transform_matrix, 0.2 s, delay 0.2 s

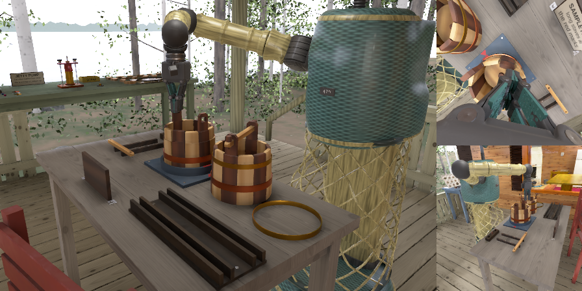R 675 -263 1021, 1 1 -100, 53 -85 0, 0. Base. Camera 1326 688 1271, -62 -71 -32, -75 66 1
matrix: 0.849 0.528 0.013 0.675 0.528 -0.849 0.008 -0.263 0.015 0.000 -1.000 1.021; gripper: 0.000
base: 0.000 0.000 0.000

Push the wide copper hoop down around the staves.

matrix: 0.876 0.483 0.003 0.693 0.483 -0.876 0.000 -0.245 0.003 0.001 -1.000 0.979
base: 0.000 0.000 0.001
